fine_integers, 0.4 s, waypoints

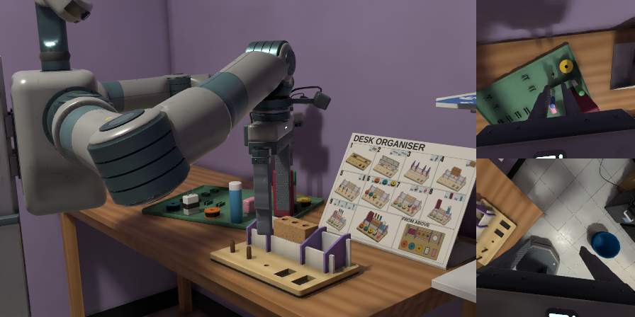R 349 -481 972, 0 0 -100, -63 -78 0, 128. L 765 325 874, -1 -1 -100, 30 -95 1, 30. Base. Camera -61 -1362 1269, 36 91 -20, 93 -37 -4
34890,-48088,97162,-29621,10450,-66,12800,76484,32519,87361,30972,4835,-146,2956,0,0,0

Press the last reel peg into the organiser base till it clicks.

34871,-48089,97149,-29620,10450,-66,12800,77284,33635,79413,31025,4842,23,2956,12,-8,-2
